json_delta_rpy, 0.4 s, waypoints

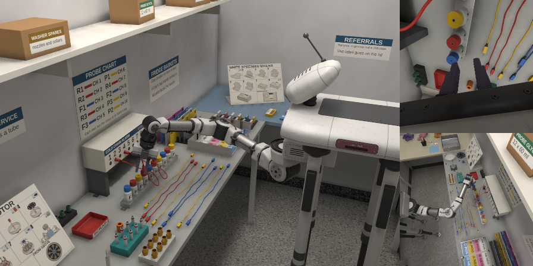R 846 166 1018, 19 17 -97, -90 -37 -25, 27. Base. Camera 18 1495 1934, 34 -84 -43, -93 -38 0

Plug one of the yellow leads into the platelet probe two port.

{"arm": {"position": {"x": -25.3, "y": 24.4, "z": -70.4}, "rotation": {"roll": 12.2, "pitch": 15.1, "yaw": -18.6}}}
